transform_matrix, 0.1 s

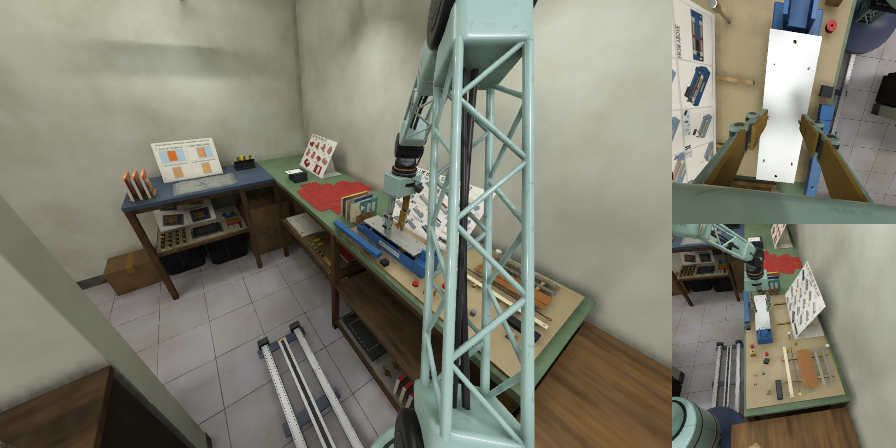R 609 -484 125, 0 1 -100, 0 100 1, 65. Base. Camera 56 162 648, 72 -45 -53, -53 -85 0
matrix: -1.000 0.003 0.000 0.609 0.003 1.000 0.006 -0.484 0.000 0.006 -1.000 0.125; gripper: 0.065
base: 0.000 0.000 0.000

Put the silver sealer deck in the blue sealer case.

matrix: -1.000 0.003 0.001 0.608 0.003 1.000 0.004 -0.484 -0.001 0.004 -1.000 0.118; gripper: 0.057
